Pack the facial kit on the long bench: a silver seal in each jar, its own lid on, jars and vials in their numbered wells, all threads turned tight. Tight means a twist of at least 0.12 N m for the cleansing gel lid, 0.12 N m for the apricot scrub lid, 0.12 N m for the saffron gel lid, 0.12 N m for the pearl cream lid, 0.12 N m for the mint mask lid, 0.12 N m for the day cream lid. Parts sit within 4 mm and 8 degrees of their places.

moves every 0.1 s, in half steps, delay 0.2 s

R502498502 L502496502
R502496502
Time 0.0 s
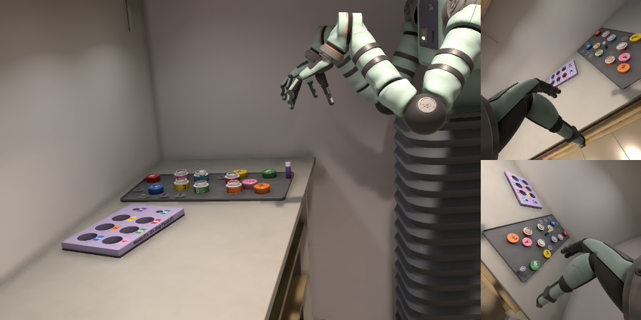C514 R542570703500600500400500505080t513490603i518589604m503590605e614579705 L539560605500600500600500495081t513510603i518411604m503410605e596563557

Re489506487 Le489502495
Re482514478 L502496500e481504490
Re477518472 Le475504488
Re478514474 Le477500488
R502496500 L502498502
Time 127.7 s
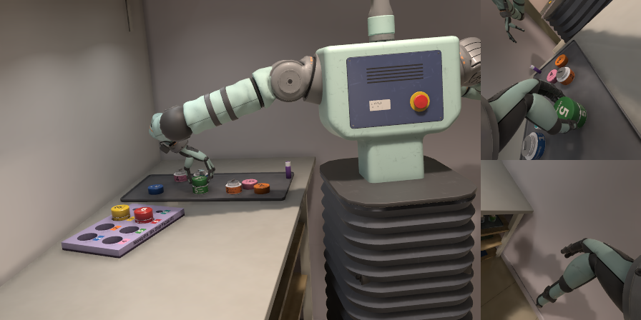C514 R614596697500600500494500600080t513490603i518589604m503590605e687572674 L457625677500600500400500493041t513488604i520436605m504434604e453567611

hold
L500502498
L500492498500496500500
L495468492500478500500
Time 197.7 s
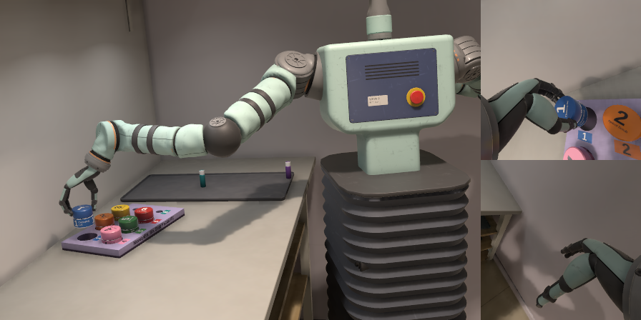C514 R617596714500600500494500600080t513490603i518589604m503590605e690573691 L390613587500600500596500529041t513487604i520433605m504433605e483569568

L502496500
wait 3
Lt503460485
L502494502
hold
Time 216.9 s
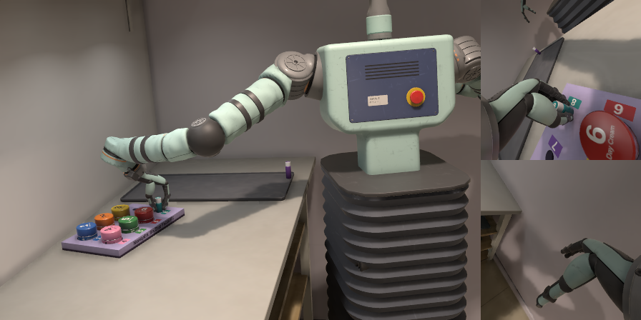C514 R617596714500600499494501600080t513490603i518589604m503590605e690574691 L432628626500600500420500440011t513474605i520451606m505451605e473571579

Lt500501500i500499500m500499500
L502494500t500502500i500498500m500498500
L502492500t500502500i500498500m500497500
L502486498t500505500i500493500m500494500
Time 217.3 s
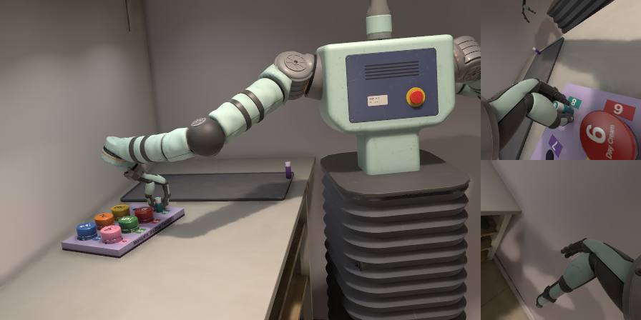C514 R617596714500600499494501600080t513490603i518589604m503590605e690574691 L432628626500600500420500440014t513476605i521450606m505450605e473571579

L502476498t500506500i500490500m500491500
L502454500t500504500
L507436505
L525440536
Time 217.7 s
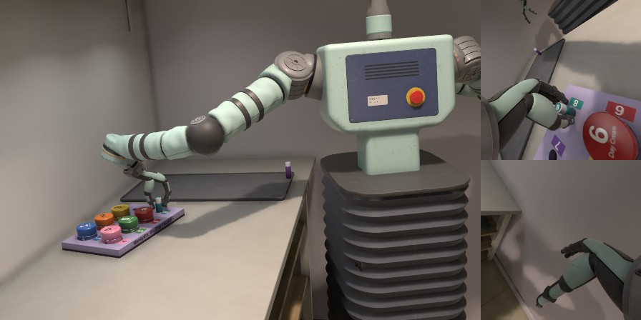C514 R617596714500600499494501600080t513490603i518589604m503590605e690574691 L432625626500600500420500440024t513481605i521444606m505444605e473569578

L545454570
L560474589i499500500
L571490596
L579496595502500498500
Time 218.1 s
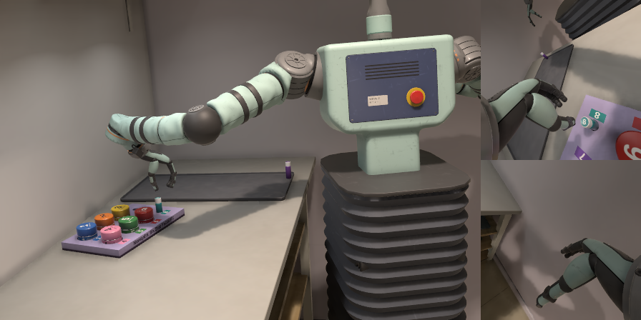C514 R617596714500600500494500600080t513490603i518589604m503590605e690574691 L437613634499600500420499440030t512482605i521439606m505440605e471563577

L585496591
L588496586e491528529
L592496584
L598496579
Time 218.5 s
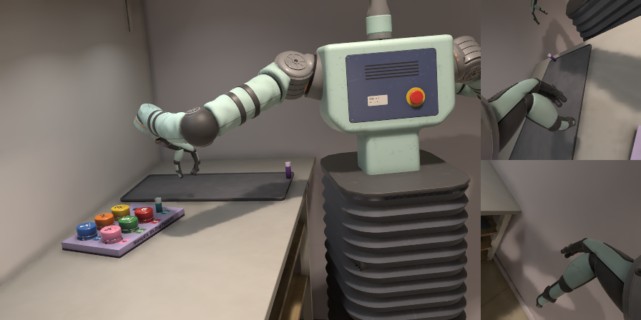C514 R617596714500600499494501600080t513490603i518589604m503590605e690574691 L453613655500600499420499440031t512482605i520439606m505439605e469565581

L601496575
L603498569
L606496565
L610496560e482522566
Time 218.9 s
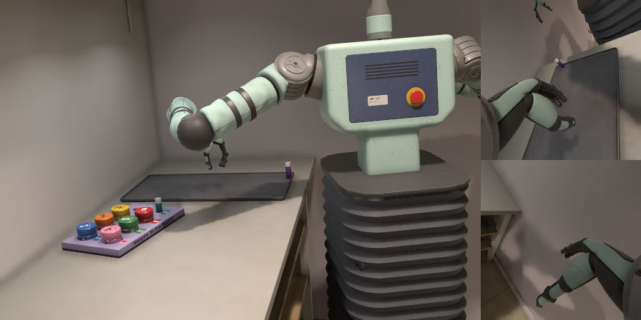C514 R617596714500600499494501600080t513490603i518589604m503590605e690574691 L474613673500600499420499440031t512482605i520439606m505439605e465570590

L612498556e485526574
L613498554e485524582
L613496550e492528591
L608500542e502536592
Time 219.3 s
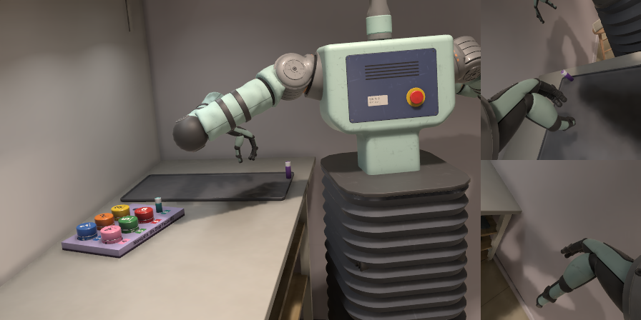C514 R617596714500600499494501600080t513490603i518589604m503590605e690573691 L498613686500600499420499440031t512482605i520439606m505439605e461573604

L600506537e514544587
L577510527
L552512515
L529510505
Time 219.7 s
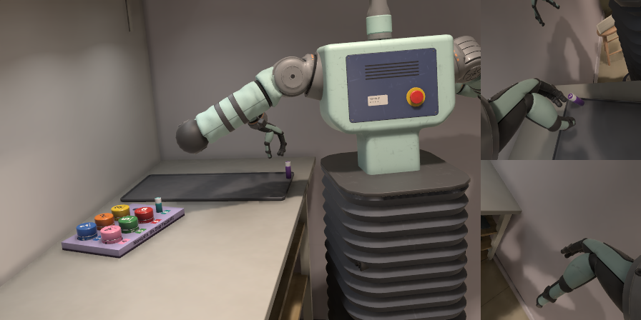C514 R617596715500600499494501600080t513490603i518589604m503590605e690573691 L521614695500600499420499440031t512482605i520439606m505439605e461580624

L510506501
hold
hold
hold
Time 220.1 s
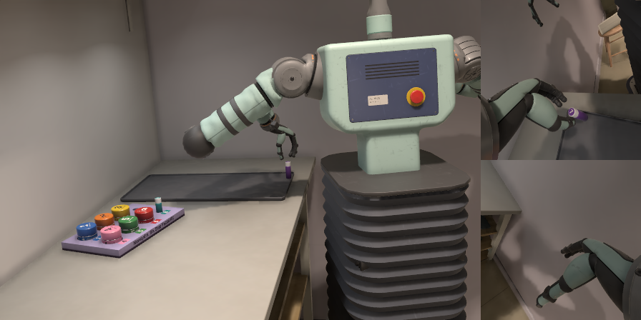C514 R617596714500600499494501600080t513490603i518589604m503590605e690573691 L528616698500600500420500440031t512482605i520439606m505439605e464585629

L502502500
L502510500
L500522498
L500532498
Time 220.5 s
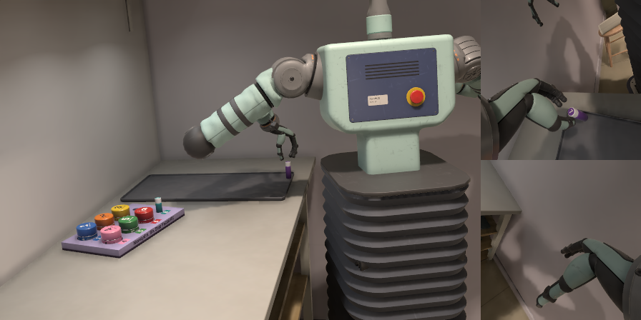C514 R617596714500600499494501600080t513490603i518589604m503590605e690573691 L528617698500600500420500440031t512482605i520439606m505439605e464585629

L502532498
L502528498
L500522498e513520491
L500516498
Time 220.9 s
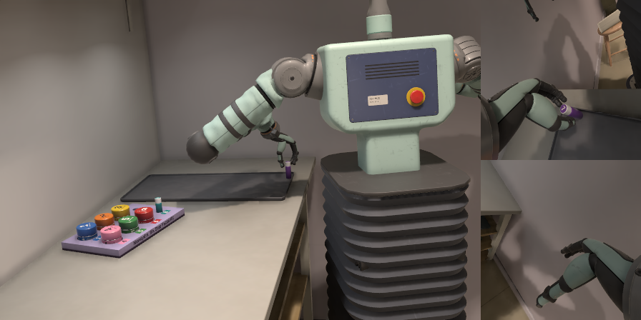C514 R617596714500600499494501600080t513490603i518589604m503590605e690573691 L528624698500600500420500440031t512482605i520439606m505439605e467589627

L500510498
L502504498
hold
hold
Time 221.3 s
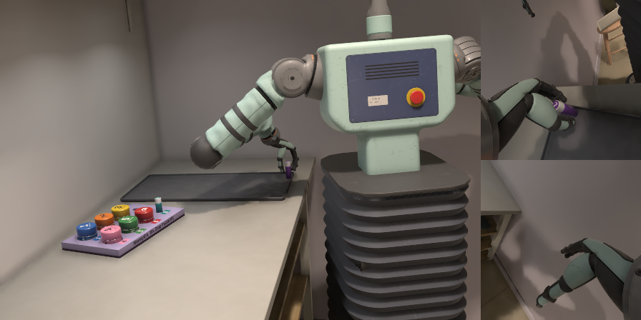C514 R617596714500600499494501600080t513490603i518589604m503590605e690573691 L528628698500600500420500440031t512482605i520439606m505439605e469592625

hold
Lt500494500i500506500m500505500
hold
Lt500494500i500506500m500505500
Lt500495500i500506500m500505500
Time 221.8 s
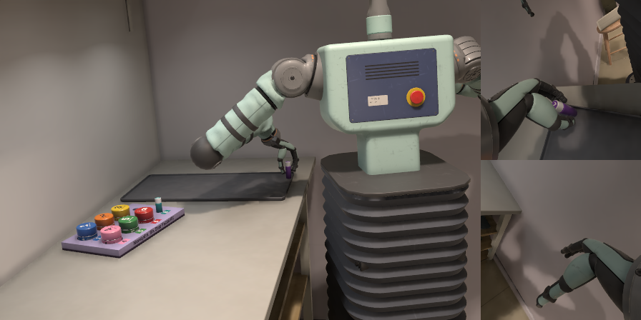C514 R617596714500600499494501600080t513490603i518589604m503590605e690573691 L528628698500600500420500440025t512480605i520442606m505442605e469592625

Lt500495500i500506500m500505500
Lt500495500i500506500m500505500
Lt500499500i500502500m500505500
Lt500497499i500503499m500501500
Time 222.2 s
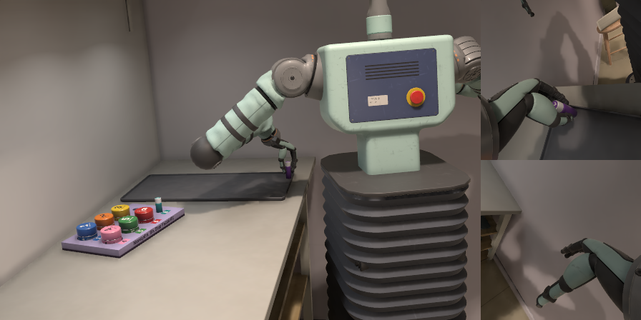C514 R617596714500600499494501600080t513490603i518589604m503590605e690573691 L528628698500600500420500440014t512474605i520448606m505448605e469592625

Lt501492498i500505499m500502499
Lt501487496i499506498m500503498
L500494498m500504498
L500486498t501488497i499507498m500505498
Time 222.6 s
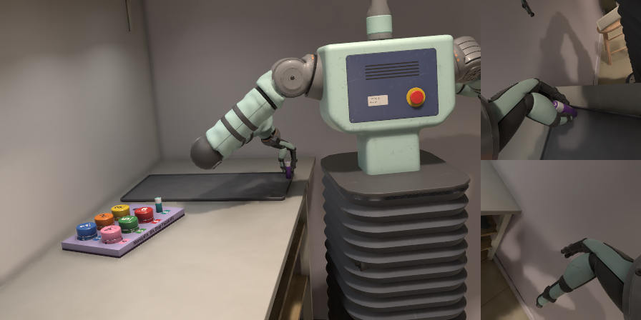C514 R617596714500600499494501600080t513490603i518589604m503590605e690573691 L528628698500600500420500440012t512474605i521450606m505449606e469592625

L496468498
L486446495500498500500
L461438488500496500500
L432444480500494500500t502488496i498507497e466440459
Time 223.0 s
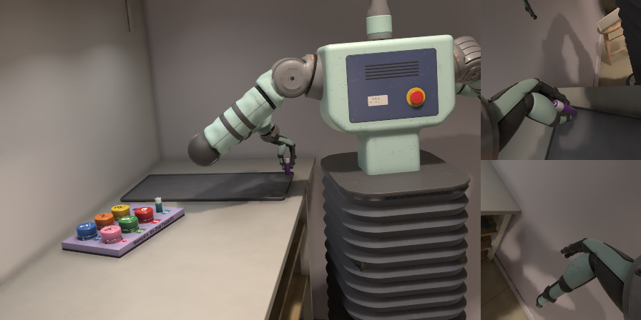C514 R617596714500600499494501600080t513490603i518589604m503590605e690573691 L527624698500600500420500440011t512473605i521450606m506449605e467590626

L409456474500494500500t502487496i498508497m499506497e476442436
L395468469500492500500e485448423
L388480464500492500500e497460420
L388490460500492502500e507472425
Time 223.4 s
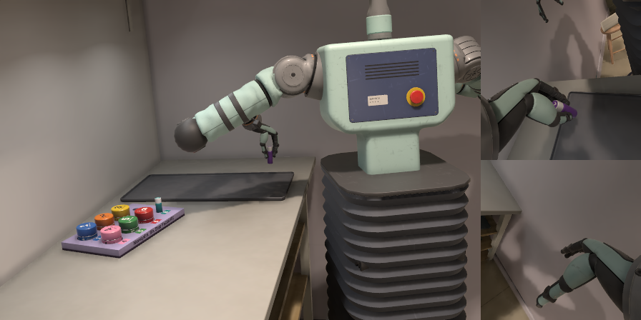C514 R617596714500600499494501600080t513490603i518589604m503590605e690573691 L511613694500600500423500436010t512473605i521450606m505449605e460577618

L388494458498490502500e514484432
L388498456498490502500
L387500452500490502500
L389498448500490502500
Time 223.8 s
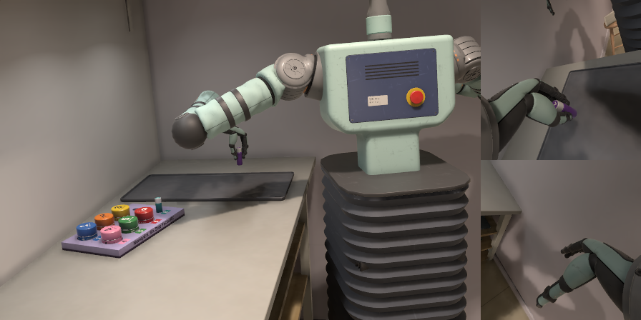C514 R617596714500600499494501600080t513490603i518589604m503590605e690573691 L486611685501600500428501431010t512473605i521450606m505450605e461571601

L392498444498490502500
L394498439498490500500
L396500435498490500500
L397500433500488502500
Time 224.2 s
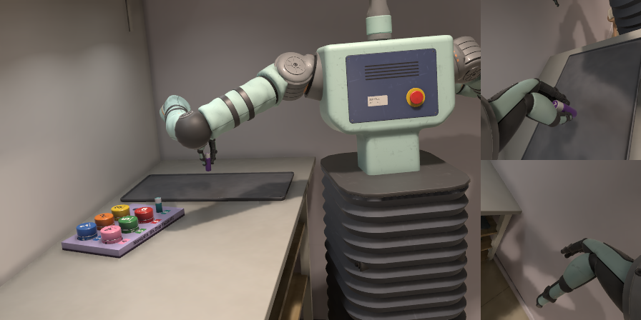C514 R617596714500600499494501600080t513490603i518589604m503590605e690573691 L462611674501600500433501426010t512473605i521450606m505450605e465568590

L401498429500490502500t503487496m500505498
L405498424498490502500
L406500420498490502500
L410502416498492502500
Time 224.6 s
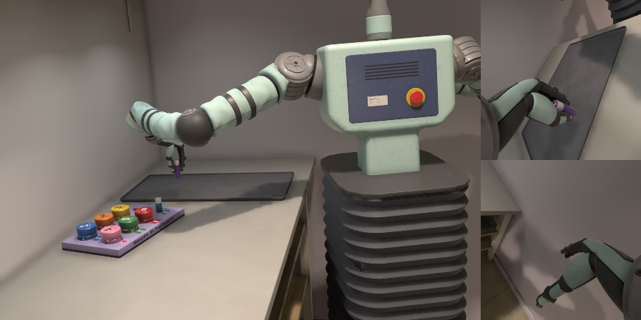C514 R617596714500600499494501600080t513490603i518589604m503590605e690574691 L439611660501600501438501421010t513473605i521450606m505450605e466566586

L418508415498492502500
L428516418498492502500
L446522435
L468526457498496502500
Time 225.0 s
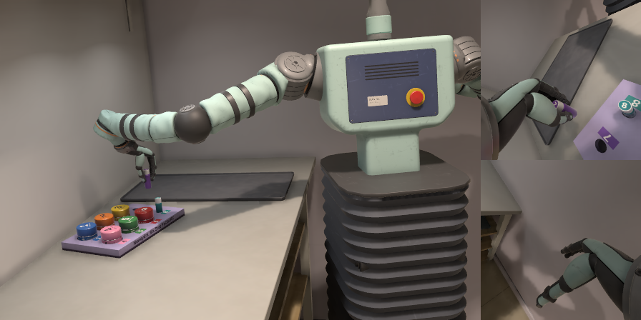C514 R617596714500600499494501600080t513490603i518589604m503590605e690574691 L420612643501600501444501417010t513473605i521450606m505450605e465564586

L486522475
L495512486
L499504494
hold
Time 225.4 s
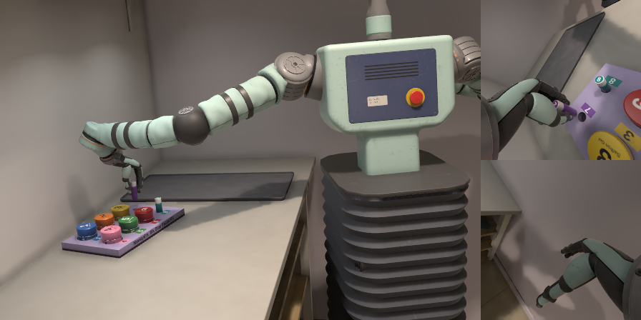C514 R617596714500600499494501600080t513490603i518589604m503590605e690574691 L413618635500600500445500416010t513473605i521450606m505450605e464565589

hold
hold
L504500500491500507500
L506506503479500512500
L509512505473500516500
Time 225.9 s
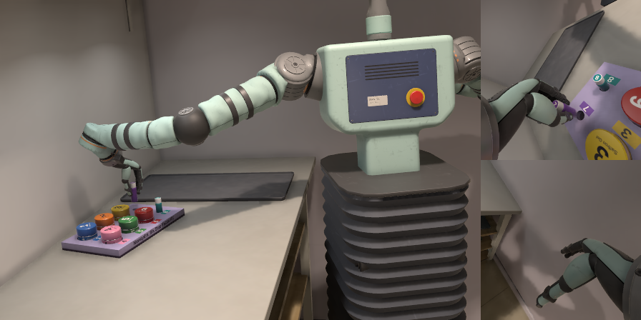C514 R617596714500600499494501600080t513490603i518589604m503590605e690574691 L413618635500600500446500416010t513473605i521450606m505450605e464566590

L509516507474500518500
L507518507477500516500
L507516505483500512500
L506510503
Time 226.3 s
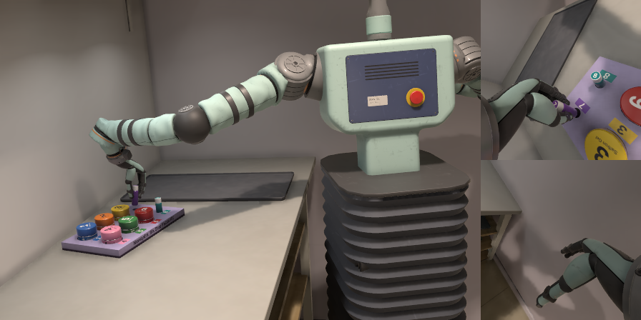C514 R617596714500600499494501600080t513490603i518589604m503590605e690574691 L414621636488598482447478418010t513473605i521450606m505450605e465564588

L504506502
L502504500508500495500t503487496i497509497
L500502496517500490500
L497504492523500486500
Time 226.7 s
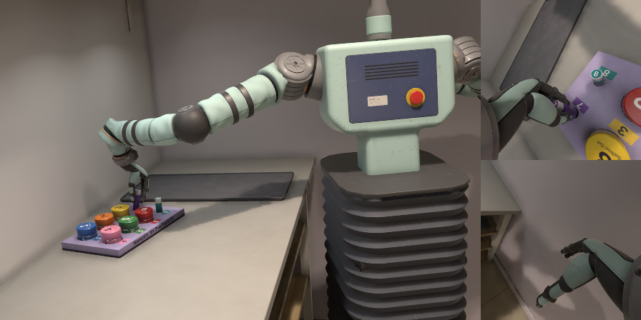C514 R617596714500600499494501600080t513490603i518589604m503590605e690574691 L415625637483595474448469420010t513473605i521450606m505450605e464565588

L497506488527500484500
L495508488527500484500
L495508490523500486500
L499504494513500493500t501487496i499509497m500503499
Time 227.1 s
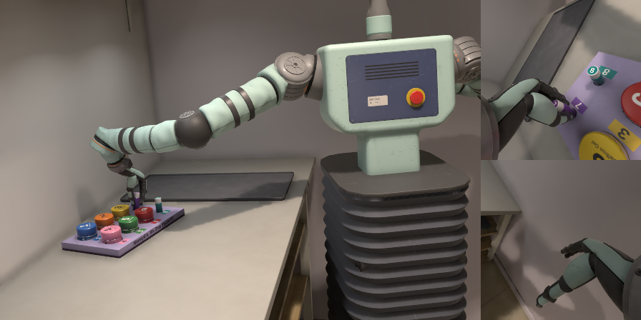C514 R617596714500600500494500600080t513490603i518589604m503590605e690574691 L414626636493599490446488417011t514473605i520450606m505450605e465569590

L502498496
hold
hold
L502496498498500500500t501490497i498507498m500503499
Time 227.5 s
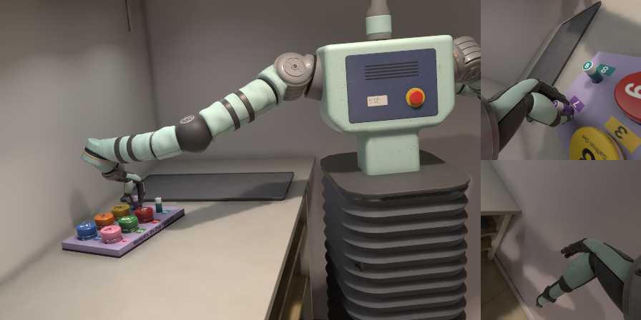C514 R617596714500600499494501600080t513490603i518589604m503590605e690574691 L413628635500600501445501416011t514473605i520450606m505450605e465571592

Lt500497499i499502499m500501499
Lt500501500i500499500m500499500
L502494498t500501500i500499500
Lt500502500i500498500m500498500
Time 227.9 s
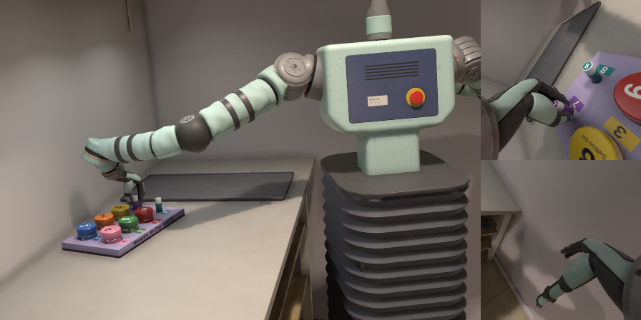C514 R617596714500600499494501600080t513490603i518589604m503590605e690574691 L413628635500600500446500416011t513474605i520450606m505450605e465571592

L502492500t500502500i500498500m500497500
L502486500t500505500i500493500m500494500
L502476498t500509499i500489499m500489500
L502456498t500513499i500486499m500486500
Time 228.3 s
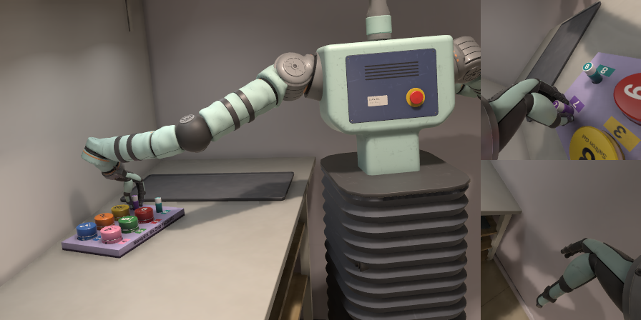C514 R617596714500600499494501600080t513490603i518589604m503590605e690574691 L413627635500600500446500416016t513476605i520447606m505447605e465571592

L502436498t500512500i500487500m500487500
L500424496i500492500
L497420494t500504500
L495420486
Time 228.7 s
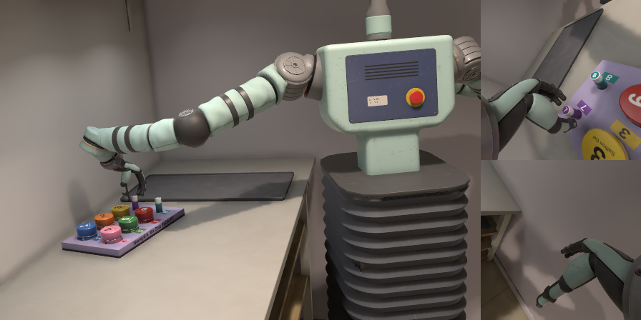C514 R617596714500600499494501600080t513490603i518589604m503590605e690574691 L413619635500600499446500416042t513488604i520433605m505433605e464566589

L488422477e496464496
L478432462e493482509
L471446450e486484519
L471464450e484484524
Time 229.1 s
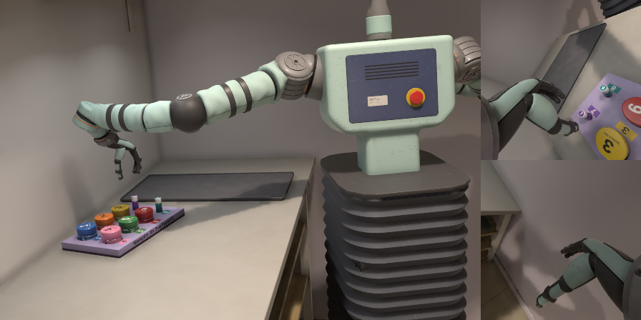C514 R617596714500600499494501600080t513490603i518589604m503590605e690574691 L411601632500600500446500416049t513492605i520430605m505430605e463556587

L476482456e486480521
L483492471e490484519
L493494485e493494513
hold
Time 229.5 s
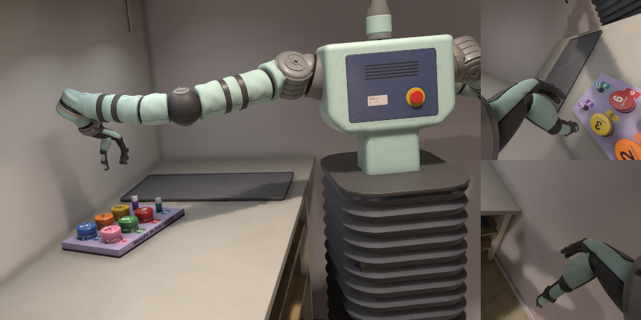C514 R617596714500600499494501600080t513490603i518589604m503590605e690574691 L405594622500600500446500416049t513492605i520430605m505430605e460553591

hold
hold
hold
hold
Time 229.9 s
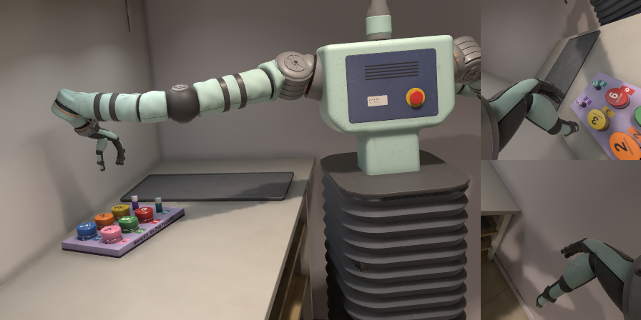C514 R617596714500600499494501600080t513490603i518589604m503590605e690574691 L404593620500600500445500416049t513492605i520430605m505430605e459552593

hold
hold
hold
hold
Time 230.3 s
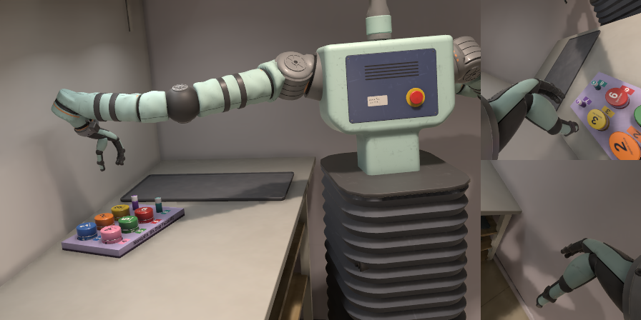C514 R617596714500600499494501600080t513490603i518589604m503590605e690574691 L404593620500600500445500416049t513492605i520430605m505430605e459552593

hold
hold
hold
hold
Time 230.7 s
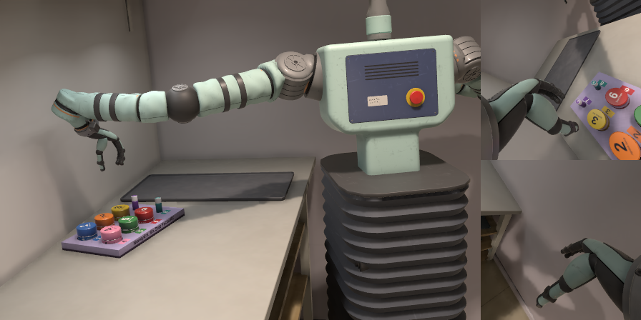C514 R617596714500600499494501600080t513490603i518589604m503590605e690574691 L404593620500600500445500416049t513492605i520430605m505430605e459552593

done
